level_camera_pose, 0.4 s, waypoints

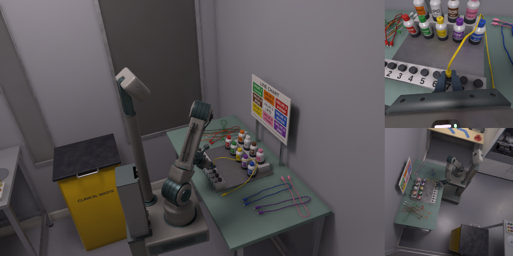R 23 1187 1468, 57 71 41, 58 0 -81, 13. Base. Camera 1295, -4 53 85, 100 9 0
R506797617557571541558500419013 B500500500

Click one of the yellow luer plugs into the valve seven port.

R506799617557571541558500419000 B500500501
